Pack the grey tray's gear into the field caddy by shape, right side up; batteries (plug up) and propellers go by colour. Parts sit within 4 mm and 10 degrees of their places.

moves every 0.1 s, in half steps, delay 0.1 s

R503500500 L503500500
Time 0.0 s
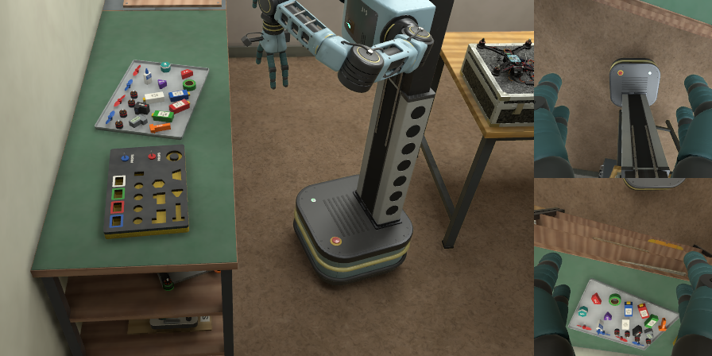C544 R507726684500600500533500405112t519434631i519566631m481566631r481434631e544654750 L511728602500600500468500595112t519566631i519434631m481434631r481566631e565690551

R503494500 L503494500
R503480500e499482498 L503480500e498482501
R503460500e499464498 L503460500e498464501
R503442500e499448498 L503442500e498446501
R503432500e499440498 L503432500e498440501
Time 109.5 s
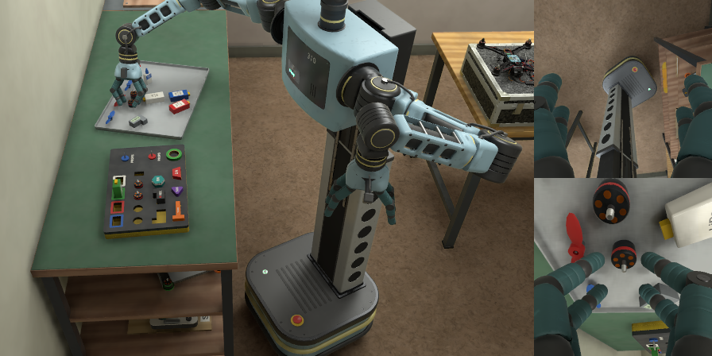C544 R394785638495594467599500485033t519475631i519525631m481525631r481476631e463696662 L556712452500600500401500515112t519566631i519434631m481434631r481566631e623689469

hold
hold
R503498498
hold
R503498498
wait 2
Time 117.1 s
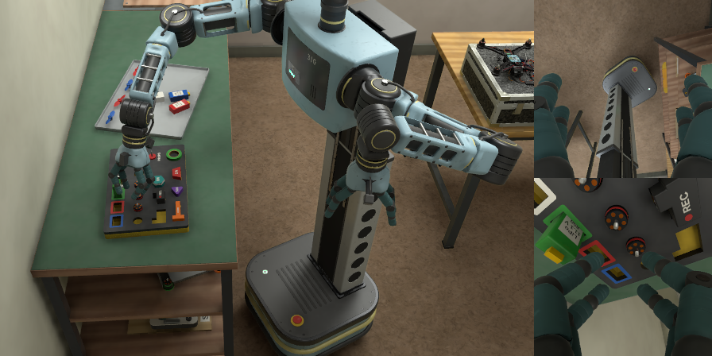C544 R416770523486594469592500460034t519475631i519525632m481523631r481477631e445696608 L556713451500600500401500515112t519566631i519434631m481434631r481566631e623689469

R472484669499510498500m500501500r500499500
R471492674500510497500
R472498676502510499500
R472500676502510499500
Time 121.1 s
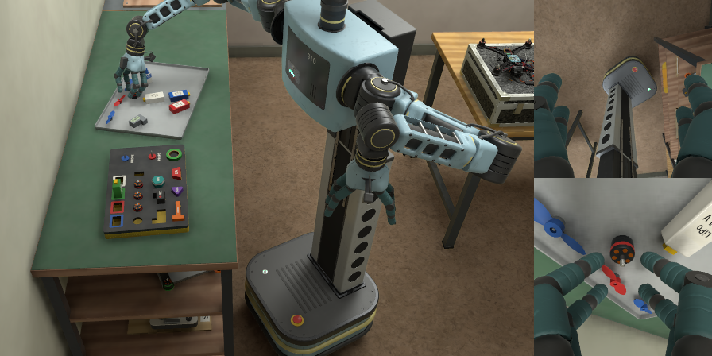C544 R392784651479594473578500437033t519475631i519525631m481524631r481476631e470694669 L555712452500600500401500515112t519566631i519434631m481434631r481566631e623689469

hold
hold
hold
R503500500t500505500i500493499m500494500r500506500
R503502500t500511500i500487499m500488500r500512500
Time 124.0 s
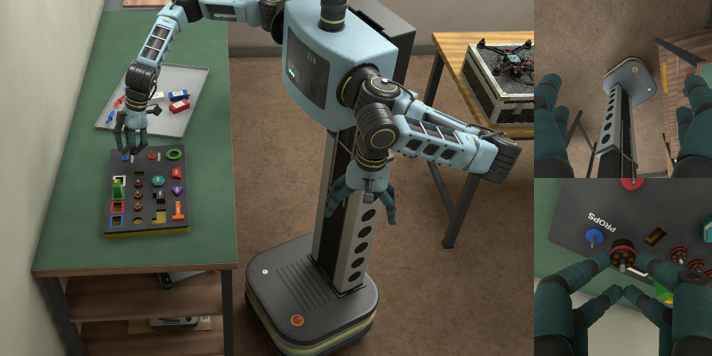C544 R409768557475594477568501427020t519482631i519518632m481508629r481492629e449695641 L556712452500600500401500515112t519566631i519434631m481434631r481566631e623689469

R536498324497508500500
R534498325498508501500
R534498325498508501500
R533500331498508501500e522512329
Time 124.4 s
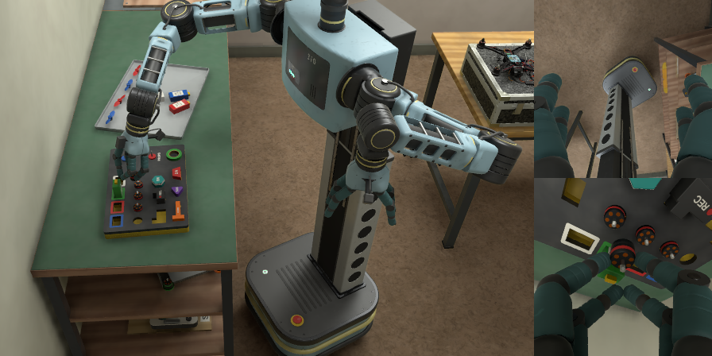C544 R413768530474594478565500424020t519482631i519518632m481508629r481492629e445698617 L556712452500600500401500515112t519566631i519434631m481434631r481566631e623689469

R531514349
R525528375498506501500
R517540420
R509544457
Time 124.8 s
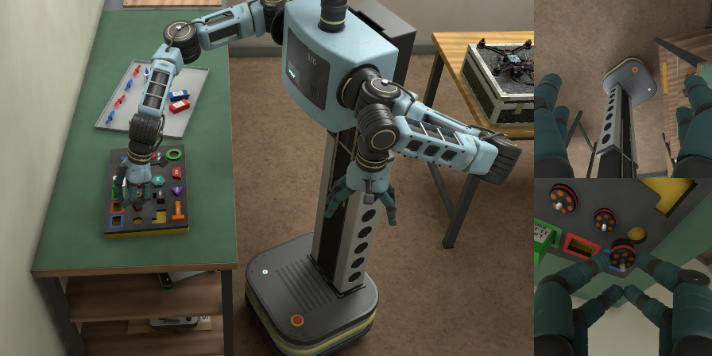C544 R418771507473594480562500421019t519482631i519518632m481508629r481492629e449700593 L556713451500600500401500515112t519566631i519434631m481434631r481566631e623689469

R502538486
R500528500
R500516503
hold
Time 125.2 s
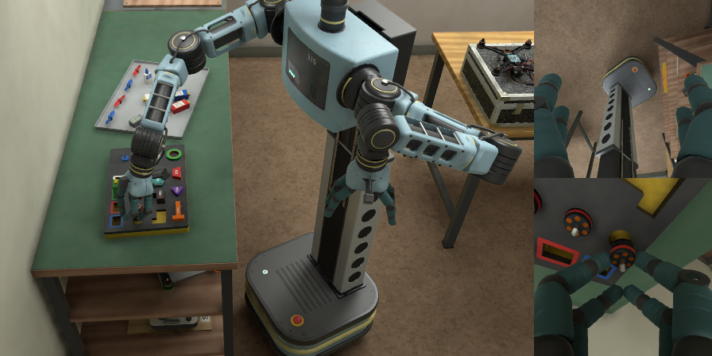C544 R419776503473594479561500421019t519482631i519518632m481508629r481492629e453704586 L556712452500600500401500515112t519566631i519434631m481434631r481566631e623689469

hold
hold
hold
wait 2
R501498504
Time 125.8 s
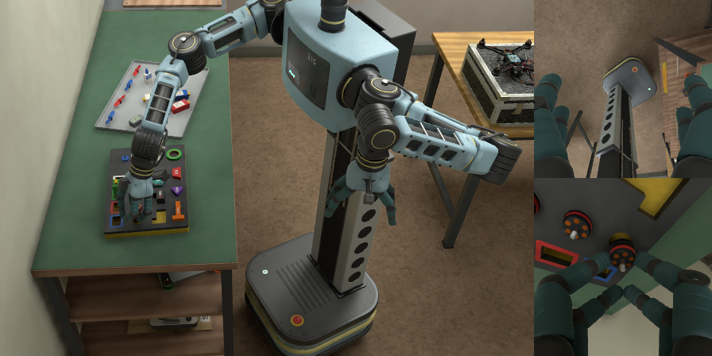C544 R419777503473594479561500421019t519482631i519518632m481508629r481492629e453704586 L556713452500600500401500515112t519566631i519434631m481434631r481566631e623689469

R500498507
hold
hold
hold
hold
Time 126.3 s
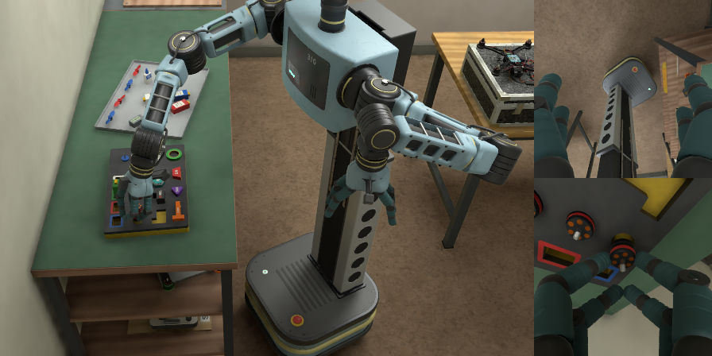C544 R418777504473594479561500421019t519482631i519518632m481508629r481492629e453704587 L556713452500600500401500515112t519566631i519434631m481434631r481566631e623689469

hold
R501500502500500497500
R498502501
R498506501
R500508503
R500510503
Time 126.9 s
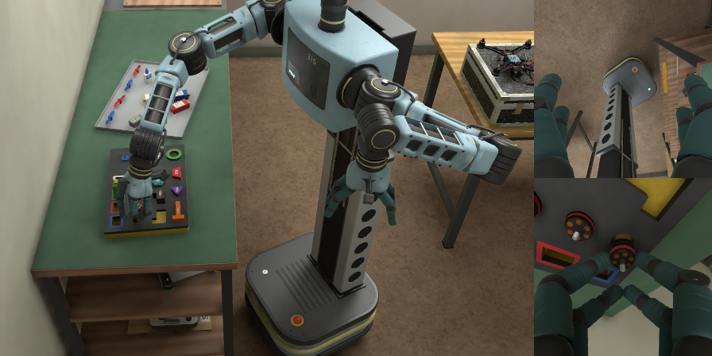C544 R418778503474594479561500421019t519482631i519518632m481508629r481492629e453705586 L556713452500600500401500515112t519566631i519434631m481434631r481566631e623689469

R500510503
R501510502
R501510502
hold
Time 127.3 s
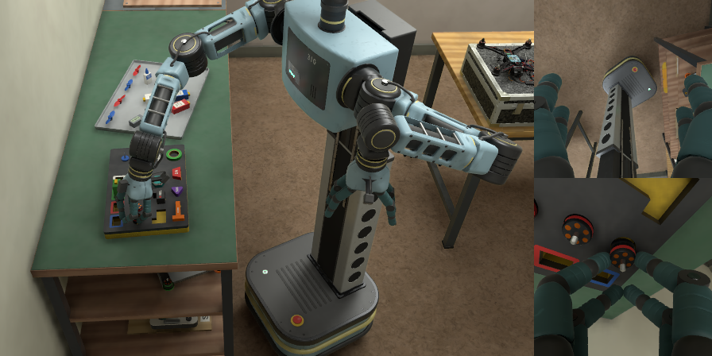C544 R418779503474594479561500421019t519482631i519518632m481508629r481492629e454706585 L556713452500600500401500515112t519566631i519434631m481434631r481566631e623689469

R502504503
hold
hold
hold
R501500504t500503499i500495499
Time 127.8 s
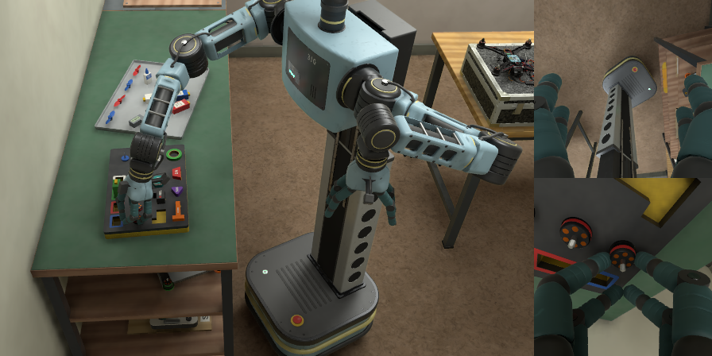C544 R418780503474594479561500421019t519482631i519518632m481508629r481492629e454706585 L556713452500600500401500515112t519566631i519434631m481434631r481566631e623689469

R500502503t500501500i500499500
Rt500498500i500502500m500502500r500498500
R501498502t500496500i500504500m500504500r500496500
R502478503t500491500i500509499m500513501r500486501
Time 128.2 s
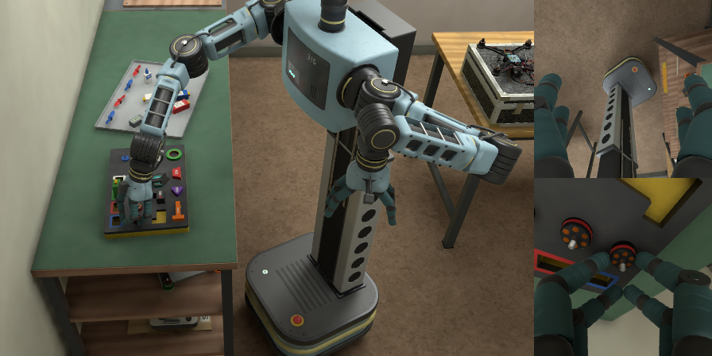C544 R418781504474594479561500421023t519480631i519519632m481508629r481492629e454706585 L556713452500600500401500515112t519566631i519434631m481434631r481566631e623689469

R502458510t500489500i500513499m500517502r500482502
R505440543498502501500t500494499i500508499m500515501
R511436582496504505500t500498500i500503500m500510501r500491501
R518450627494508509500r500495500
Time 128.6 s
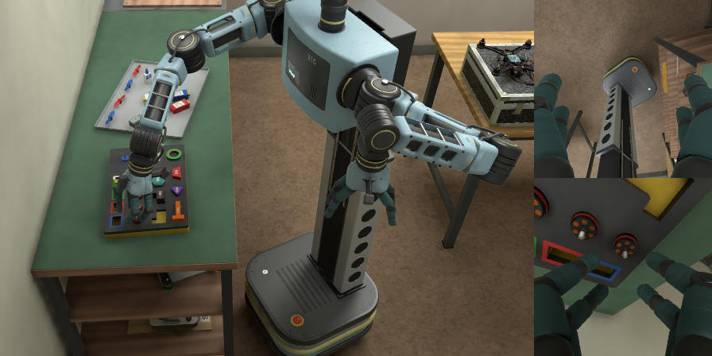C544 R418775506473594479561500421043t519471631i519530631m481524630r481475631e452704588 L556713451500600500401500515112t519566631i519434631m481434631r481566631e623689469

R522468658491510511500i500499500
R526486677491512511500
R529494685491512511500m500501500e498478682
R529498687492512513500
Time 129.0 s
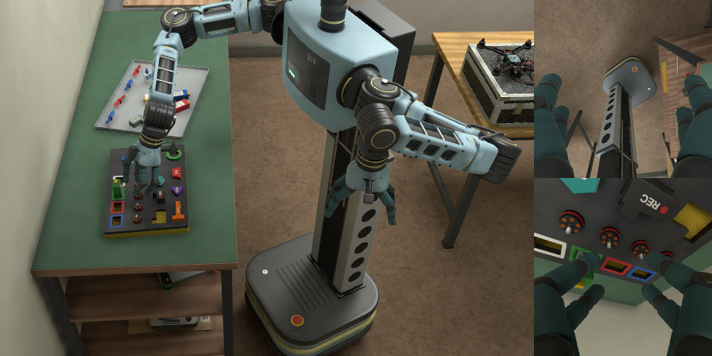C544 R421770528466591476557500418042t519471631i519529631m481528631r481472631e445699611 L556712452500600500401500515112t519566631i519434631m481434631r481566631e623689469

R529500687492510513500
R527500689492510513500
R524502688492512513500
R522502689492512513500
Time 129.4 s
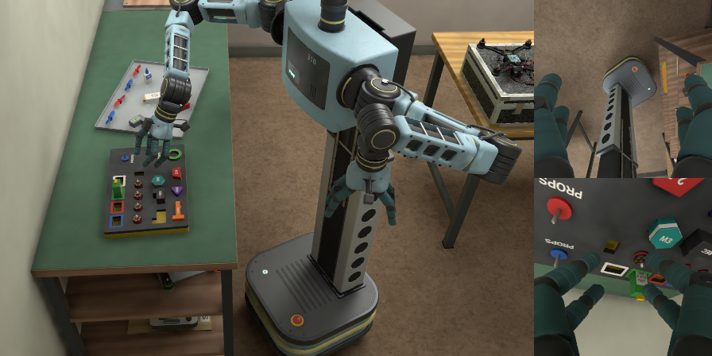C544 R423770552459588474553500415042t519471631i519529631m481528631r481472631e449697639 L556713452500600500401500515112t519566631i519434631m481434631r481566631e623689469

R520502689493512515500
R518500690493512515500
R515500689495512513500
R514500688493512515500
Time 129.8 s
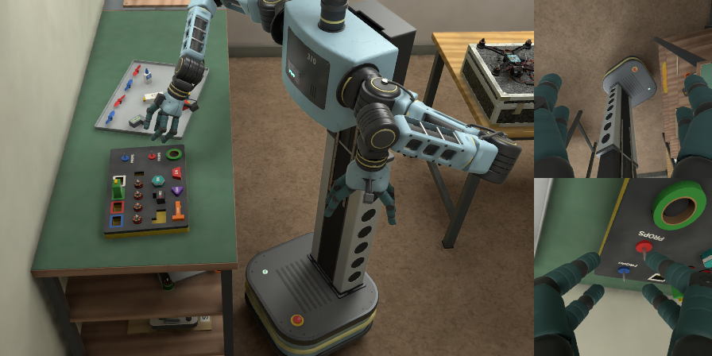C544 R426770584451583473547499412042t519471631i519529631m481528631r481472631e465695665 L556712452500600500401500515112t519566631i519434631m481434631r481566631e623689469

R514500688496512515500e672458592
R517500688496512515500e684466571
R520500686494512516500e695484552
R526500684493512515500e697492531
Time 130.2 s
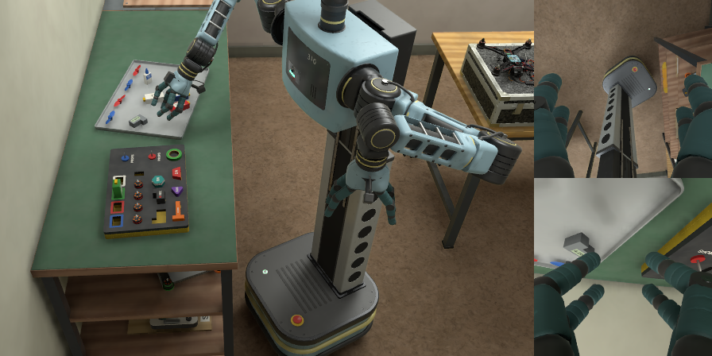C544 R427770608444578473543500410042t519471631i519529631m481528631r481472631e490688681 L556712452500600500401500515112t519566631i519434631m481434631r481566631e623689468

R534502681493512515500e685494510
R544506674493512515500
R551514664494512516500
R549526637498510514500
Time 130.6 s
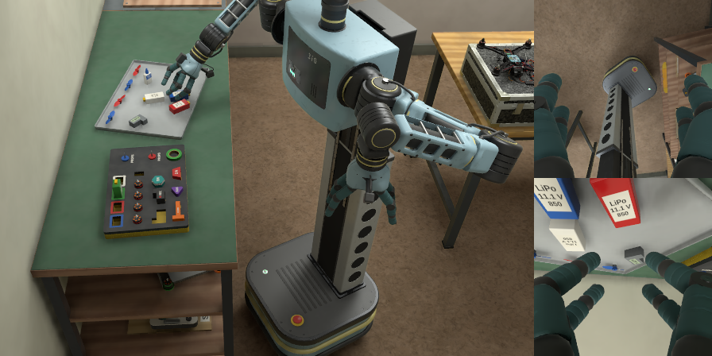C544 R431770639436572474537499407042t519471631i519529631m481528631r481472631e518687684 L556712452500600500401500515112t519566631i519434631m481434631r481566631e623689469

R542538605498508511500
R527542564
R514538534
R505526514
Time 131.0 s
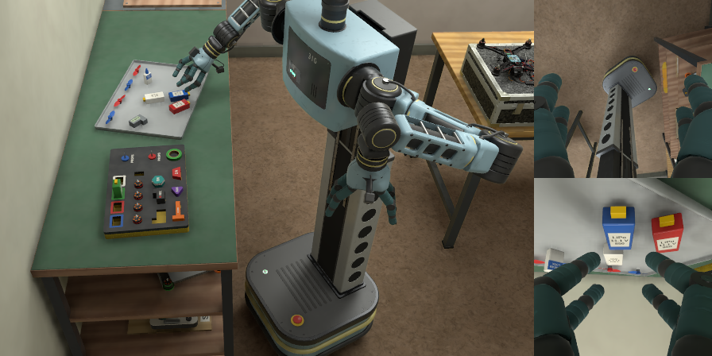C544 R437775655431568475534500406042t519471631i519529631m481528631r481472631e529685683 L556712452500600500401500515112t519566631i519434631m481434631r481566631e623689469

R502514503
hold
hold
R500500500
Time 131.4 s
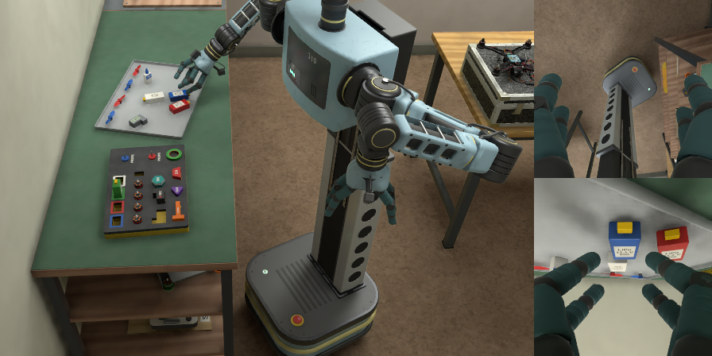C544 R438778656431568476533500406042t519471631i519529631m481528631r481472631e529688683 L556712452500600500401500515112t519566631i519434631m481434631r481566631e623689469

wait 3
R499500498
hold
hold
R499500498
hold
hold
R499514498
R500526497
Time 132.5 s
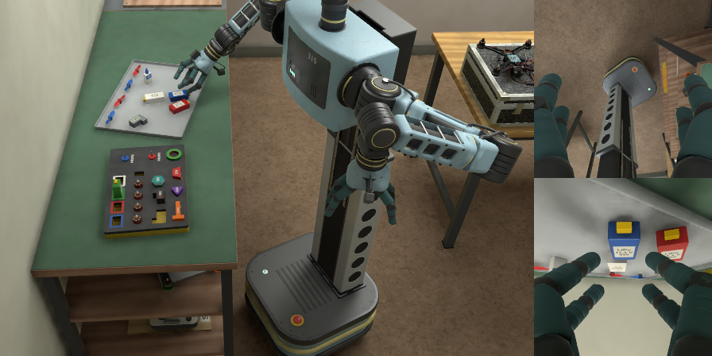C544 R437778655431568476533500406042t519471631i519529631m481528631r481472631e529688683 L556712452500600500401500515112t519566631i519434631m481434631r481566631e623689469

R500534497
R502532499
R500524500
hold
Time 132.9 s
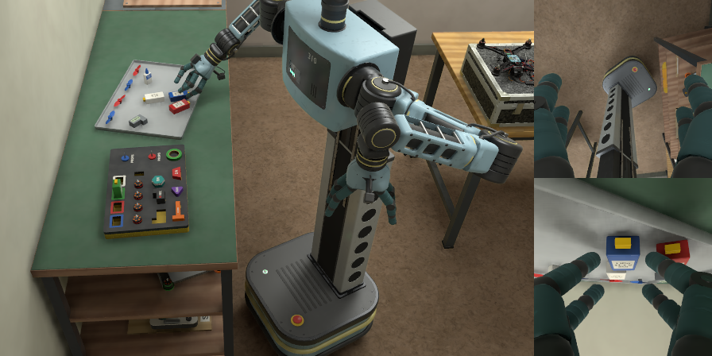C544 R437782655431568476533500406042t519471631i519529631m481528631r481472631e529692682 L556712452500600500401500515112t519566631i519434631m481434631r481566631e623689469

hold
hold
hold
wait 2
Re508506497
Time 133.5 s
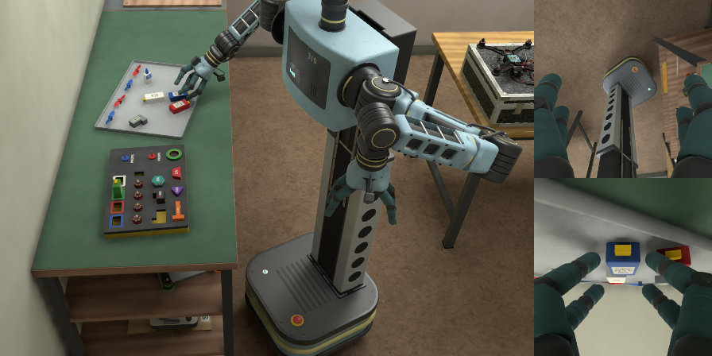C544 R437784655431568476533500406042t519471631i519529631m481528631r481472631e529694682 L556712452500600500401500515112t519566631i519434631m481434631r481566631e623689469

hold
Re514512495
Re520516493
Rt500510499i500491500m500491500r500509500e523522491
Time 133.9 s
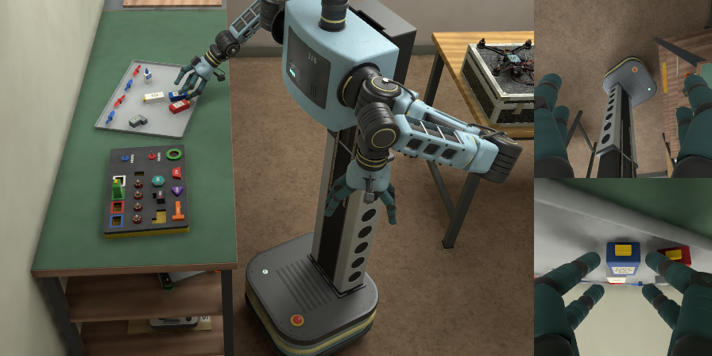C544 R437784655431568476533500406042t519471631i519529631m481528631r481472631e530695682 L556712452500600500401500515112t519566631i519434631m481434631r481566631e623689469

R502502499t500513499i500488500m500488500r500512500
Rt500513500i500488500m500488500r500512500
Rt500501500i500501500m500489500r500511500
Rt500503498i500493497m500498498r500503498
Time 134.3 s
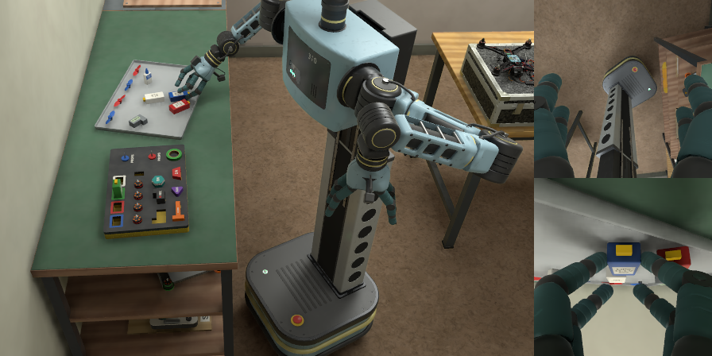C544 R437784655431568476533500406028t519479632i519523632m481517631r481483631e533697681 L556712452500600500401500515112t519566631i519434631m481434631r481566631e623689469

Rt500508496i500486495m500494496r500506496
Rt500511496i500481494m500491495r500509495
hold
R497494500t500512497i500481494m500494498r500507498
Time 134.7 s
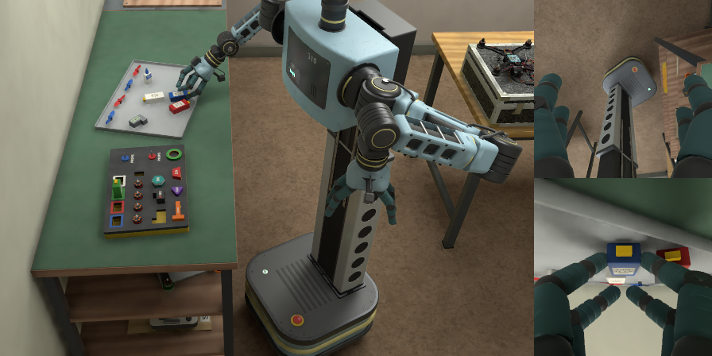C544 R437784655431568476533500406027t519480631i519522631m481509627r481491627e533698681 L556712452500600500401500515112t519566631i519434631m481434631r481566631e623689469

R494478499r500503499
R487454492500494497500
R477426477504484492500
R466410448507468485500
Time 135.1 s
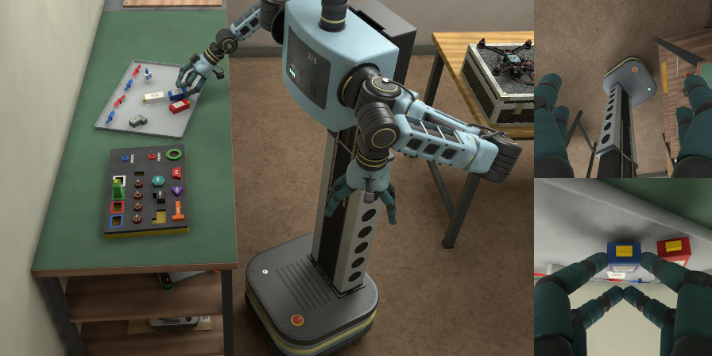C544 R437781655431568476533500406026t519480631i519522631m481507627r481493627e533696681 L556712452500600500401500515112t519566631i519434631m481434631r481566631e623689469

R460404411513448476500
R458412378517432469500
R461424357522422465500e391478508
R465438349528416466500
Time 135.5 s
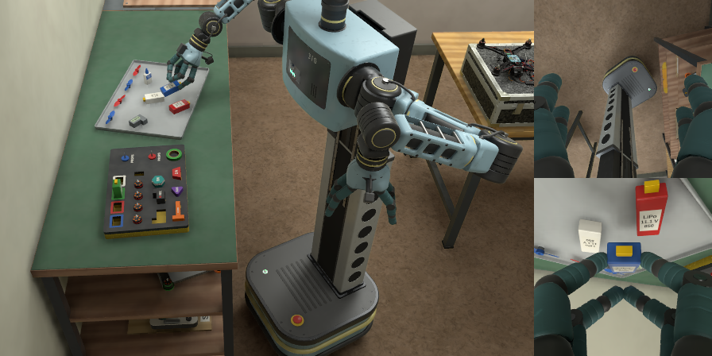C544 R431767643448578465557501418026t519480631i519522631m481507627r481493627e521681684 L556712452500600500401500515112t519566631i519434631m481434631r481566631e623689469

R468452349533414470500
R469466348536414475500
R472478349538416478500
R473488346541416481500
